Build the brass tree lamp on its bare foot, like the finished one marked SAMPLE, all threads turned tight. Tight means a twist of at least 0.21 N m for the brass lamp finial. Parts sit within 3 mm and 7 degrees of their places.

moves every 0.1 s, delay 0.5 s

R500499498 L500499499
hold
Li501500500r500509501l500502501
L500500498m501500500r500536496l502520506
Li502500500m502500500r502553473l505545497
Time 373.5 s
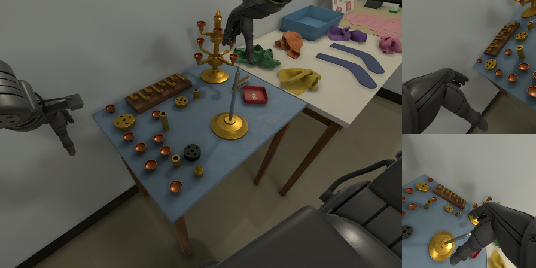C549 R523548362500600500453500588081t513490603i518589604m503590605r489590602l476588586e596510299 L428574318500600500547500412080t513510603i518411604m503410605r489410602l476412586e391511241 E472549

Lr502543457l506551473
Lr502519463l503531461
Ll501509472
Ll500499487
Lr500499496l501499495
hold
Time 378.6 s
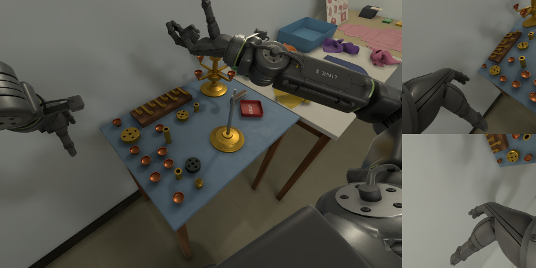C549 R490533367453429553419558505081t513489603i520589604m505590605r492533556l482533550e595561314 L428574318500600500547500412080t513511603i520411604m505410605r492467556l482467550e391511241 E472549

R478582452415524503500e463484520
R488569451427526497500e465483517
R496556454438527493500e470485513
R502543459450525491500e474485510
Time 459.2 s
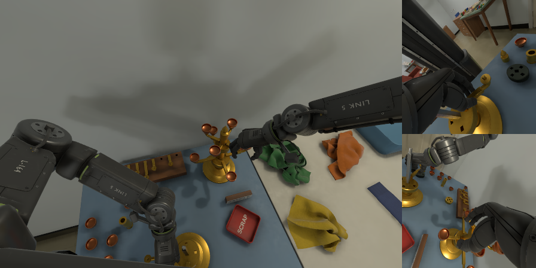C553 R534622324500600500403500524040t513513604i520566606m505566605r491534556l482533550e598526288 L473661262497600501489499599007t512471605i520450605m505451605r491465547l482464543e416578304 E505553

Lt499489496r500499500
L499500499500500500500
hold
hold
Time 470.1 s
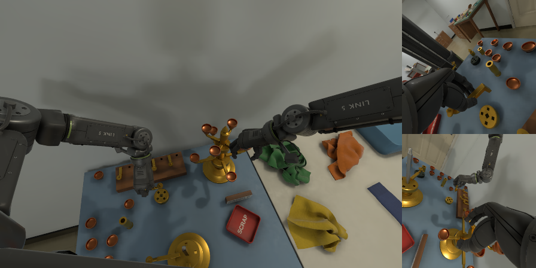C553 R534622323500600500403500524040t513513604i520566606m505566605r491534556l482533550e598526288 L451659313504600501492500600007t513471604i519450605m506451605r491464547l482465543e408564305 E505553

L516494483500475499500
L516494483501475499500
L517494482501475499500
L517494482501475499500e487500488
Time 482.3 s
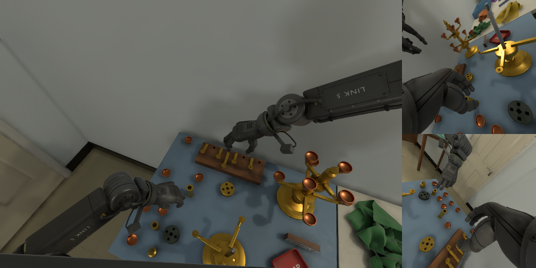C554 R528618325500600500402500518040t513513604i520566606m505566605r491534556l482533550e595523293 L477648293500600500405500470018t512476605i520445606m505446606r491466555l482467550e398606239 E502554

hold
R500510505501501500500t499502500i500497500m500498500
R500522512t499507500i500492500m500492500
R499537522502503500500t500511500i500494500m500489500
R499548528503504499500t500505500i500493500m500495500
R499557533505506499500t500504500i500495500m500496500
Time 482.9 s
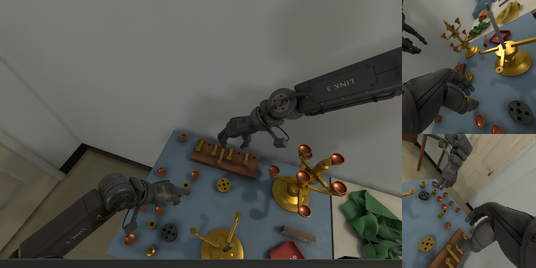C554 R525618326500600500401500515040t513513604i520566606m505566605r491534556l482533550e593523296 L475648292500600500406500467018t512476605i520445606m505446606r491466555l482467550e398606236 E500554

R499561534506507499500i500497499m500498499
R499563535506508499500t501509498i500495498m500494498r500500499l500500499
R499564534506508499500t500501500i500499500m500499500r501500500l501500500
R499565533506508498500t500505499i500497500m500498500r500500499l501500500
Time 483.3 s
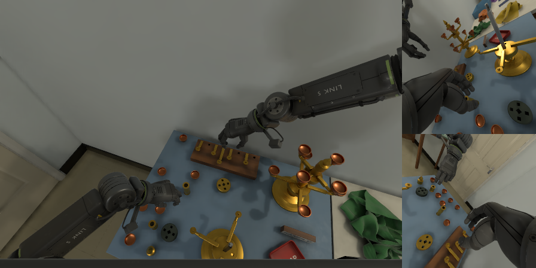C554 R525625331500600501401500517025t513521605i520559606m505557606r491534556l482533550e592528299 L475648293500600500406500467018t512476605i520445606m505446606r491466555l482467550e398606236 E500554

R499564532506507498500t499498501i500502501m501502501r500500501l500500501
R499559527505506498500
R500552521504505499500i500502500
R501542513t500499500m500501500
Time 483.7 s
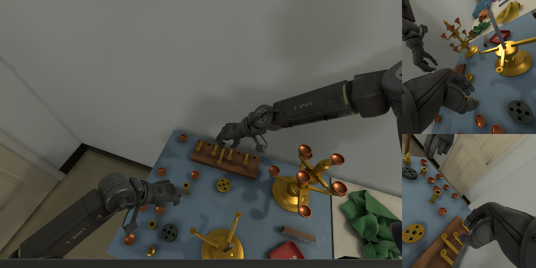C554 R525645343501600506403500524014t513526604i520553604m505553604r491534555l482533549e588545304 L475648292500600500406500467018t512476605i520445606m505446606r491466555l482467550e398606236 E500554

R502532506
R501520502502501500500
hold
hold
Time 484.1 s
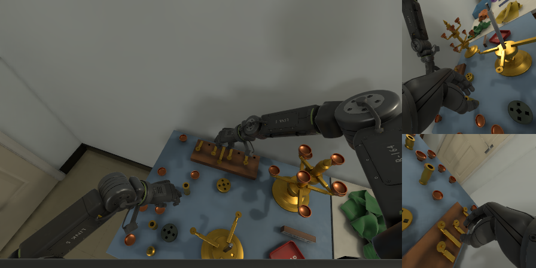C554 R525665353504599511405501531017t512525605i520554605m506554605r492533556l482533550e580565305 L475648292500600500406500467018t512476605i520445606m505446606r491466555l482467550e398606236 E500554

hold
hold
hold
hold
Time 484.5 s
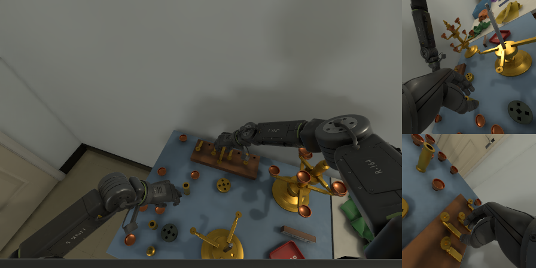C554 R525675356504599512406500533018t512524604i520555605m506555605r492534556l482533550e575578302 L475648292500600500406500467018t512476605i520445606m505446606r491466555l482467550e398606236 E500554

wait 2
R500504499
R500509499
R500514500
R501515500
R501515500
R501514499
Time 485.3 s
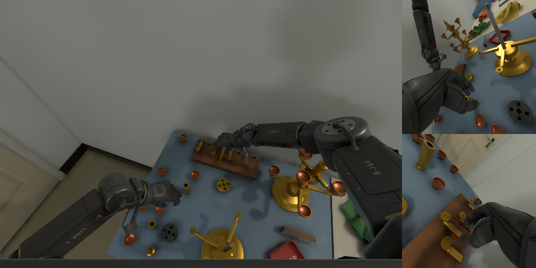C554 R525675356505599513406500533018t512524604i520555605m506555605r492534556l482533550e575579301 L475648292500600500406500467018t512476605i520445606m505446606r491466555l482467550e398606236 E500554

R500510499
hold
hold
hold
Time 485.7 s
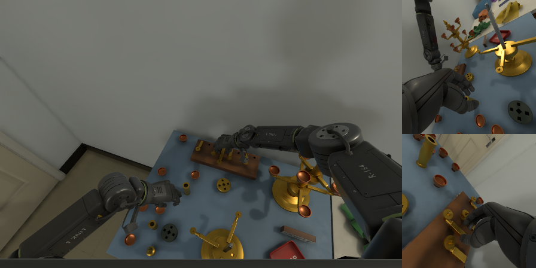C554 R525679356505599513406500533018t512524604i520555605m506555605r492534556l482533550e573583300 L475648292500600500406500467018t512476605i520445606m505446606r491466555l482467550e398606236 E500554

hold
hold
Rt500503500i500498500m500497500
Rt500505500i500496500m500495500
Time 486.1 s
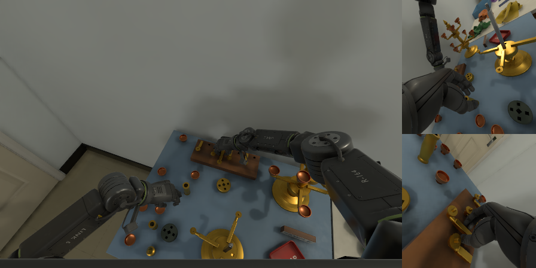C554 R525683356504599513406500533018t512524604i520555605m506555605r492534556l482533550e570587298 L475648292500600500406500467018t512476605i520445606m505446606r491466555l482467550e398606236 E500554

Rt500505500i500496500m500495500
Rt500505500i500496500m500495500
Rt501500500i500495500m500499500
Rt500502500i500499500m500499500
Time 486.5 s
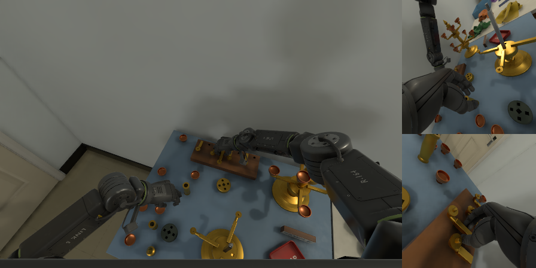C554 R525683356505599513406500533018t512524604i520555605m506555605r492534556l482533550e570588298 L475648292500600500406500467018t512476605i520445606m505446606r491466555l482467550e398606236 E500554

Rt501507498i500499499m499497498r500500499l500500499
Rt501512496i499497498m499495497r500500497l500500498
R501499499t501514495i499495498m499494497l501500498
R500494499t501512496r500500497l501500498
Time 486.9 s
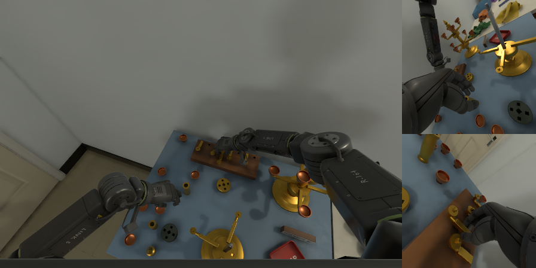C554 R525683356505599513406500533010t512528605i520550605m506550606r492534556l482533550e570588298 L475648292500600500406500467018t512476605i520445606m505446606r491466555l482467550e398606236 E500554

R500488499i499494498l501501498
R500483499r500500498
R501481498r500500498l500500498
R501480498
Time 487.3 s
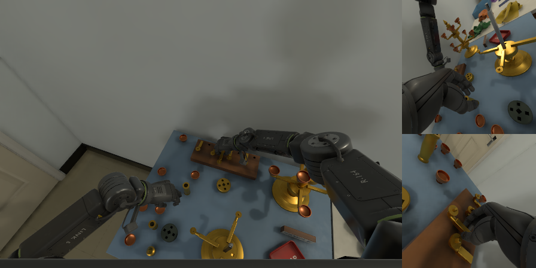C554 R525683356505599513406500533008t513530604i520550605m505550605r492534554l482533549e570588298 L475648292500600500406500467018t512476605i520445606m505446606r491466555l482467550e398606236 E500554

R501479498r500500498l500500498
R503474492500497500500
R507469484500494500500
R512465470499489500500t500511496r500501498l500501498
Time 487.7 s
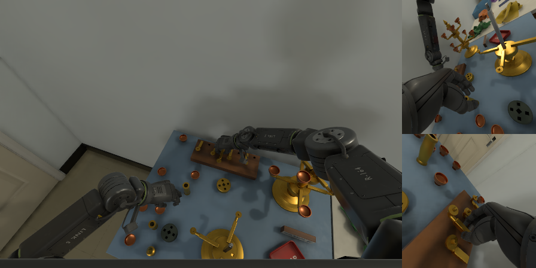C554 R525680356505599513406500533008t513530604i520550605m505550605r492534552l482534547e572585299 L475648292500600500406500467018t512476605i520445606m505446606r491466555l482467550e398606236 E500554

R517463457498484500500e542464494
R520464447498480500500e545467488
R522466441498477500500e545470483
R523469438497474501500r500501499e542474480
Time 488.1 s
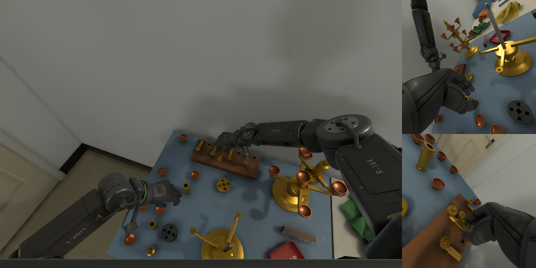C554 R525673355504599513405500532008t513530604i520550605m505550605r492533549l482534545e576578302 L475648292500600500406500467018t512476605i520445606m505446606r491466555l482467550e398606236 E500554

R522471436497472500500e539476478
R520474434497470500500e535484476
R517476433497469500500e533491473
R514480431497468500500e531498471
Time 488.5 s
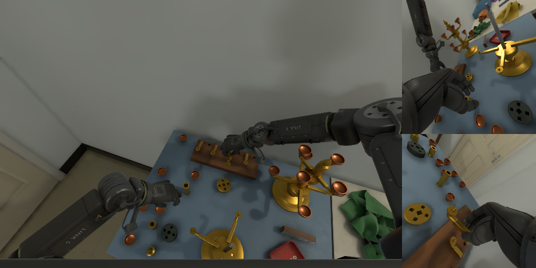C554 R530662342503599513401500515008t512530604i520550605m505550605r492534548l482535543e588566301 L475648292500600500406500467018t512476605i520445606m505446606r491466555l482467550e398606236 E500554

R510483430497468499500e527505471
R506486429497468499500e521508475
R501489429497468498500e515511480
R496493428497469498500e508511488
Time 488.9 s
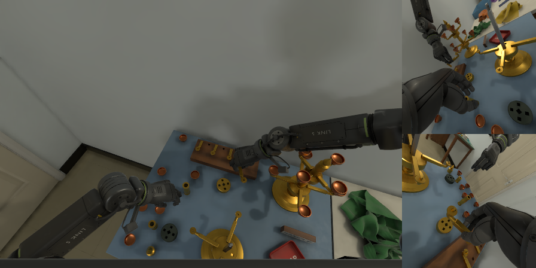C554 R537653322499599511401500485008t512530604i520550605m505550605r492535547l482535543e601557294 L475648292500600500406500467018t512476605i520445606m505446606r491466555l482467550e398606236 E500554

R492496429498470498500e502515493
R489500429498472498500e495516501
R486503429498473498500e491522504
R486507431498476499500e487528505
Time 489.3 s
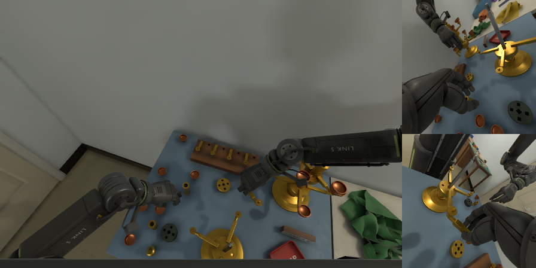C554 R539648300496600508412500452008t512530604i520550605m505550605r492535547l482535543e610557285 L475648293500600500406500467018t512476605i520445606m505446606r491466555l482467550e398606236 E500554

R486512436499480499500
R489518449499484499500
R491522463499489500500
R495523479499493500500e488523500
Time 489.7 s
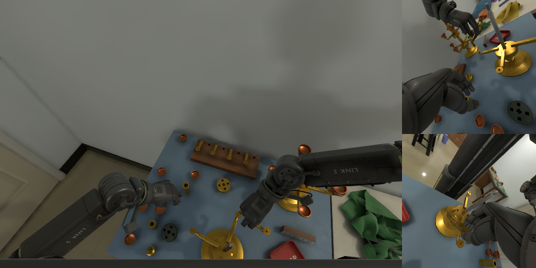C554 R537647278496600504432501426008t512530604i520550605m505550605r492535547l482535543e612561282 L475648293500600500406500467018t512476605i520445606m505446606r491466555l482467550e398606237 E500554

R498521489e494520494
R499514495e499514493
R500507498
hold
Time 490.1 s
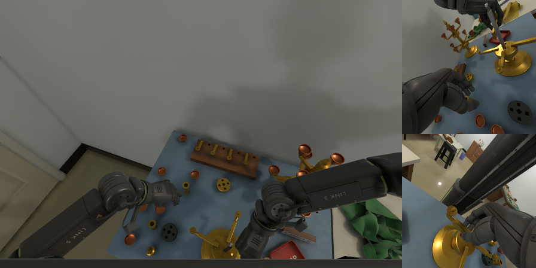C554 R532651259497600502450501413008t512530604i520550605m505550605r492535547l482535543e607570284 L475648293500600500406500467018t512476605i520445606m505446606r491466555l482467550e398606237 E500554

hold
hold
hold
hold
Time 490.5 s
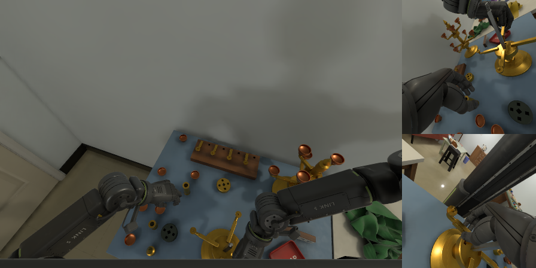C554 R531657255497600501454500411008t512530604i520550605m505550605r492535547l482535543e604577283 L475648293500600500406500467018t512476605i520445606m505446606r491466555l482467550e398606237 E500554

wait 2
R501501500500497502500
R501502501500495504500
R501503501500495504500
R501504500
R500504499
R500505499
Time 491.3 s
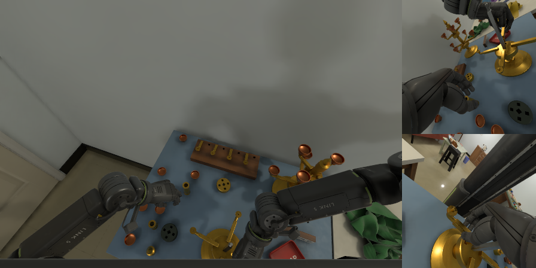C554 R531658255497600501454500411008t512530604i520550605m505550605r492535547l482535543e604577283 L475648293500600500406500467018t512476605i520445606m505446606r491466555l482467550e398606237 E500554

R500505499
R500505499
hold
hold
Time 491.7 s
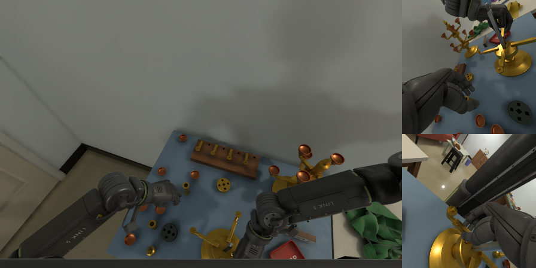C554 R532659255493600501458498409008t512530604i520550605m505550605r492535547l482535543e604577283 L475648293500600500406500467018t512476605i520445606m505446606r491466555l482467550e398606237 E500554

hold
hold
hold
hold
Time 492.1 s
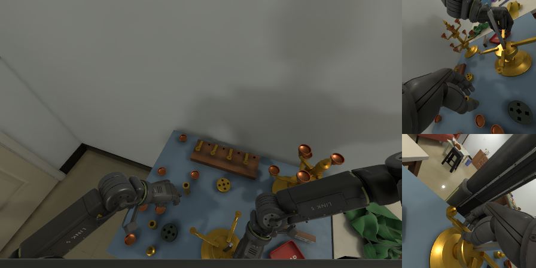C554 R532661256493600501459498409008t512530604i520550605m505550605r492535547l482535543e604578283 L475648293500600500406500467018t512476605i520445606m505446606r491466555l482467550e398606237 E500554

hold
Rt500511496i499493498m501494498r499501500
R500502499
R499506499500502499500
R499510499500503498500
R499512499
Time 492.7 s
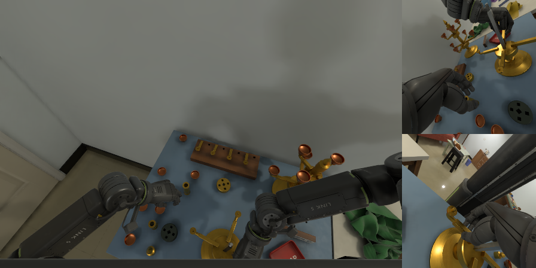C554 R532661255493600501458498409008t512530604i520550605m505550605r492535547l482535543e604579283 L475648293500600500406500467018t512476605i520445606m505446606r491466555l482467550e398606237 E500554

R500510499
R500506499
hold
hold
